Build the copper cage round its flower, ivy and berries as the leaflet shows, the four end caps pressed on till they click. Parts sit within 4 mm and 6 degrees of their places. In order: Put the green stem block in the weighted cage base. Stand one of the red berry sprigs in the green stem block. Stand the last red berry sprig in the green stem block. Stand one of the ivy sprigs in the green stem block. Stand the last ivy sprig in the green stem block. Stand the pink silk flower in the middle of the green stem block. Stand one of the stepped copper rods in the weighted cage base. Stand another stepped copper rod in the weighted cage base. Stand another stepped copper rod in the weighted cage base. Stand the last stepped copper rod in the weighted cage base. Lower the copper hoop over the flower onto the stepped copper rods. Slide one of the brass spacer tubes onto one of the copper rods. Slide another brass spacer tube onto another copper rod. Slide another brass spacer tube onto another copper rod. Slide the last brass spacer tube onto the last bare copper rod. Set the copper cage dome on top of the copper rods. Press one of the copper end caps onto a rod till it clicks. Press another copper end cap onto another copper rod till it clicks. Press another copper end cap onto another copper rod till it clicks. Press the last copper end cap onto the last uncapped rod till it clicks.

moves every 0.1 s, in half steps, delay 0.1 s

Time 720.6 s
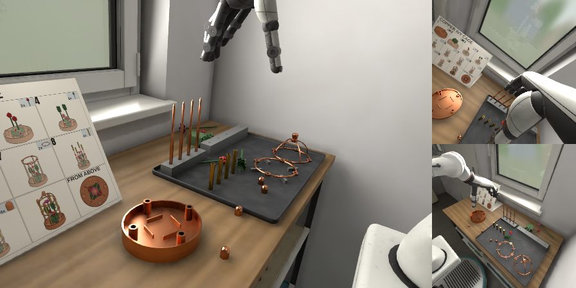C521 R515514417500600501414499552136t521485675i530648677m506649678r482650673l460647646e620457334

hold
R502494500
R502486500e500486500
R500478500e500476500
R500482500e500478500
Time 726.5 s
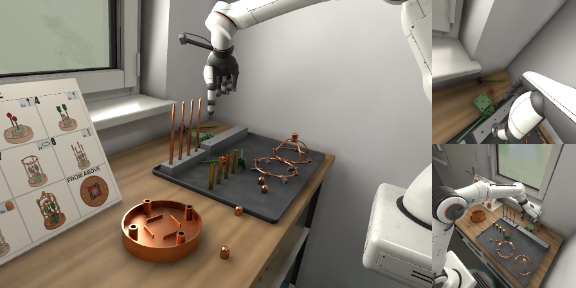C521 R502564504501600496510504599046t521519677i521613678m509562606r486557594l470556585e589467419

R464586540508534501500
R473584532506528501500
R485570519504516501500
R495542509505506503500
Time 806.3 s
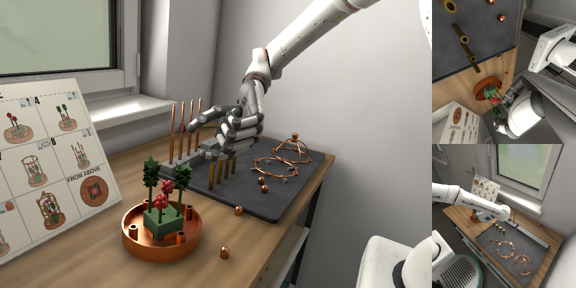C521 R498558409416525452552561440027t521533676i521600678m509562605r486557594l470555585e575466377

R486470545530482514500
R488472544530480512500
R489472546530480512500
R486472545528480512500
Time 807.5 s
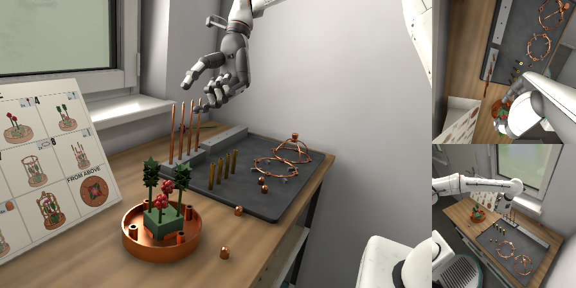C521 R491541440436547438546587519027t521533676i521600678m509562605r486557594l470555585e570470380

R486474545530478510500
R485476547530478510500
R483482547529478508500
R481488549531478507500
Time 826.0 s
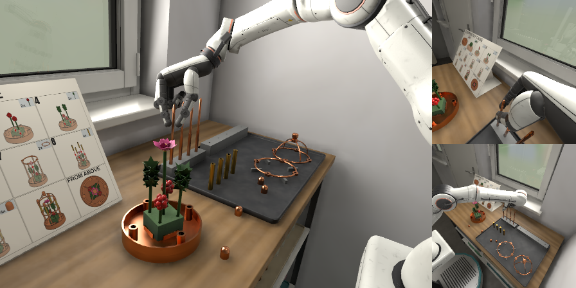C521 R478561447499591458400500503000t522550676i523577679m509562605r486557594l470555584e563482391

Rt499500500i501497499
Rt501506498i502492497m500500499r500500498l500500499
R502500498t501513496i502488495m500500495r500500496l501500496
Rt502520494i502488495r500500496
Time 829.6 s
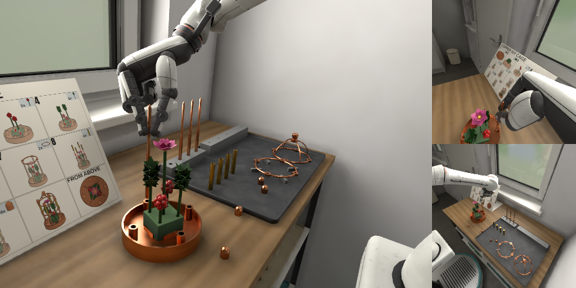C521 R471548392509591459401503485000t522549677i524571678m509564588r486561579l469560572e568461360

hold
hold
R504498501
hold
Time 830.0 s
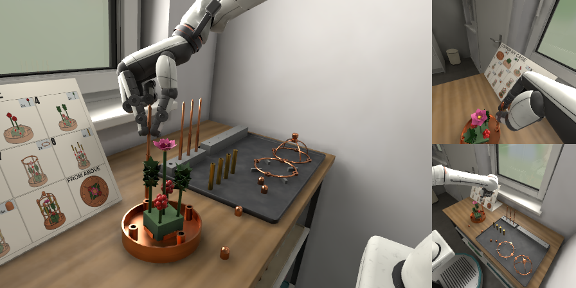C521 R471548392509591459401503485000t522549677i524571678m509564588r486561579l469560572e568461360

hold
hold
R500500498
R500504498
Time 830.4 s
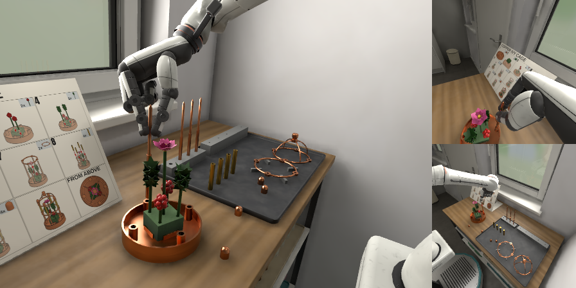C521 R471548392509591459401503485000t522549677i524571678m509564588r486561579l469560572e568461360

R502506498
R502508498
R502508500t505520493i501493497
R502508500
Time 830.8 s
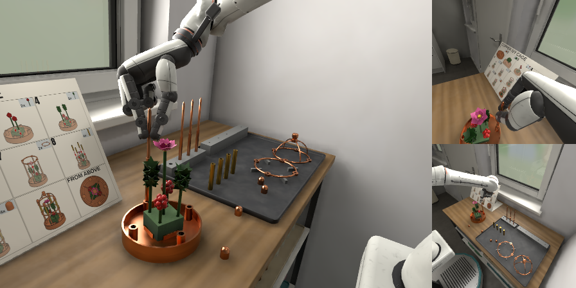C521 R471550392509591459401503485000t522549677i524571678m509564588r486561579l469560572e568461361

R502504500
hold
hold
R504508499
R504518499500500502500
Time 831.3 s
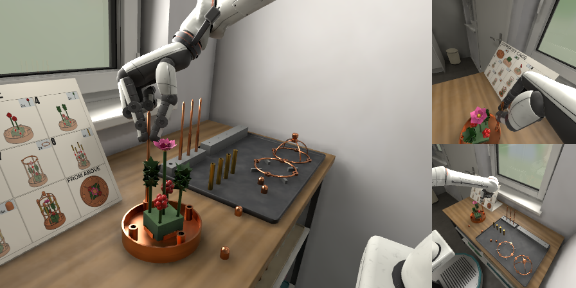C521 R471552392509591459401503485000t522549677i524571678m509564588r486561579l469560572e567461361

R504524499
R504522501
R502516502
R502510500
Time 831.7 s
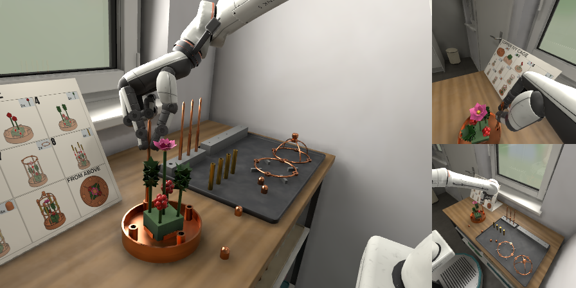C521 R471556392508591459401502485000t522549677i524571678m509564588r486561579l469560572e566462362

R502506498
hold
hold
hold
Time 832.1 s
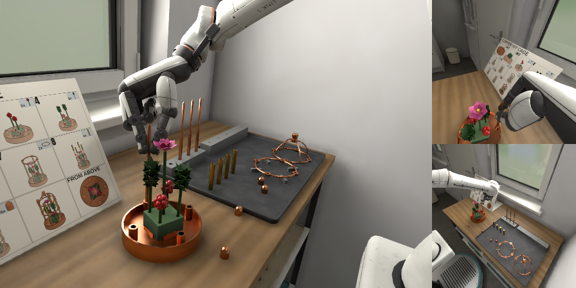C521 R471558392508591459401502485000t522549677i524571678m509564588r486561579l469560572e566462362

Rt502510497i501496499
R502498502t500501500i500501500
Rt500499500i500501500
R502498502t500498500i499501500
R500498502t500499499i499503501
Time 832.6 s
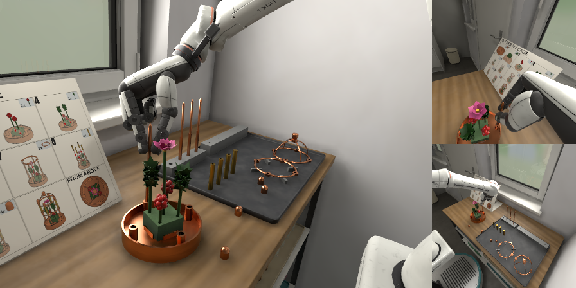C521 R471558392508591459401502485000t522546677i524570678m509564588r486561579l469560572e566462362

R501498506t501499499i499505501
R497496521t500494499i497520502m500499506r500497504l501497503
R494492541t500487500i498519498m500499508r500496505l500498504
R498486567500502500500t499484500i498524498m500498511r500498509l501497508
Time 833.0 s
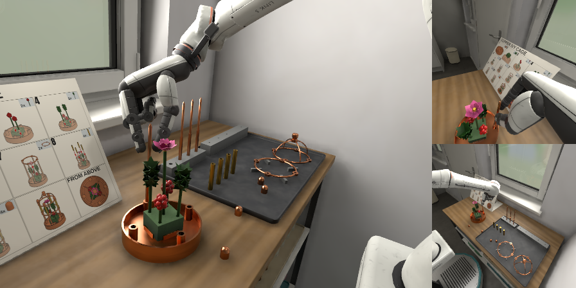C521 R470558396509591459401502485008t522542676i522581680m509563592r486559582l469558574e565463364

R505482588498506500500t500487500i499517499m500500504r500499506l501499505
R513480599498510500500t499494500i499510501m500500503
R520482604498510500500t500500501i500502501m500500503r500500503l500500502
R523482602498512500500t500503500m500500503r500500503l500500502
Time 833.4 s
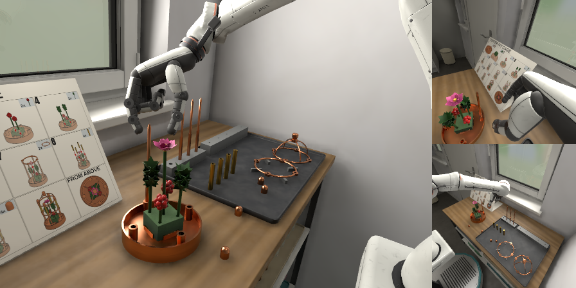C521 R472554415506590457401502490032t521528676i521601678m509562599r486557589l469556580e563468373

R527484601498512500500t500505500m500500503r500500503l500500502
R531484600500512500500m500500503r500500503l501500502
R534486602500514500500m500500503l501500502
R535490598498514500500m500500503
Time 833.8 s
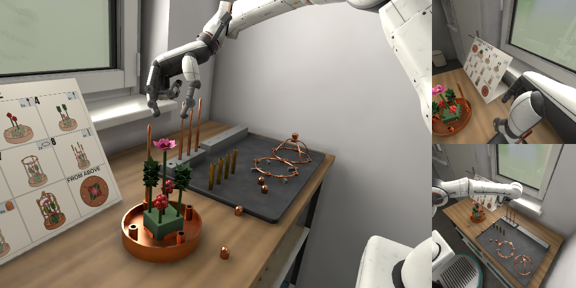C521 R478551437502590456400502499027t521532676i522601678m509562603r486557593l470556583e563476384

R537494600498514500500l500499502
R539500599500514500500
R543508597500516502500
R544520592498516502500
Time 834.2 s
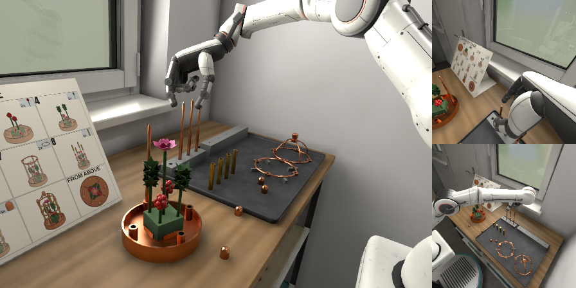C521 R487550459497589454400502509027t521533677i522600678m509561605r486557594l469555585e566486396

R544532588496516503500
R539550581498516502500
R533564572498516502500
R520562550498514502500
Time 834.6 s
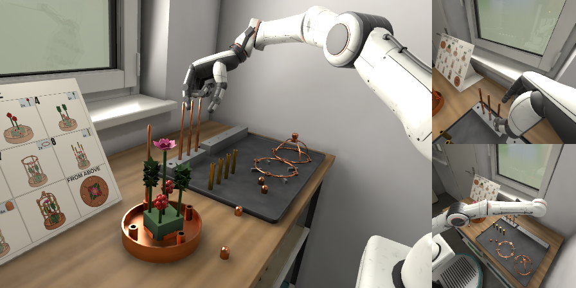C521 R496558478490588453402501521027t521533677i522600678m509561605r486557594l469555585e569500407

R510552529498510502500
R503534504500506502500
R498520486
R495504482502502500500
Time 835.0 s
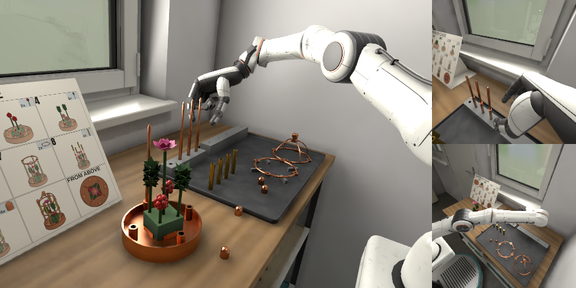C521 R498568483486586452404500527027t521533677i522600678m509561605r486557594l469555585e571508411

hold
hold
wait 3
R499498496
hold
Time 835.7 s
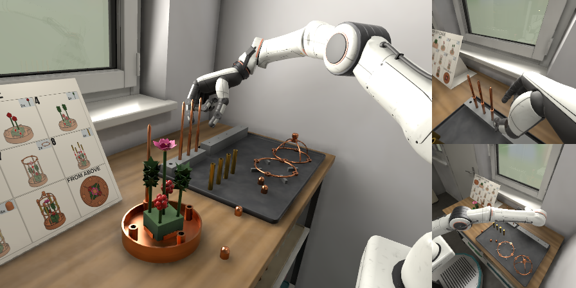C521 R497569481486587452404500528027t521533677i522600678m509561605r486557594l469555585e571504410

hold
R501496496
hold
hold
